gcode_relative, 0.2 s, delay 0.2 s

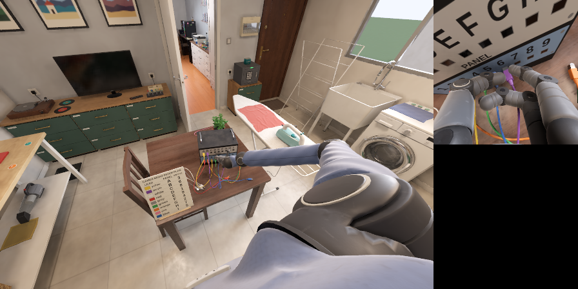R 764 -513 821, 65 -27 -71, -65 -68 -33, 0, tips 0 -12 166, 15 14 177, -15 -25 119. Base. Camera 124 -54 1737, 61 -39 -69, -54 -84 0

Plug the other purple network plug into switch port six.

G91 G1 X-0.5 Y0.4 Z0.1 A-1.7 B0.6 C0.0 S0.0
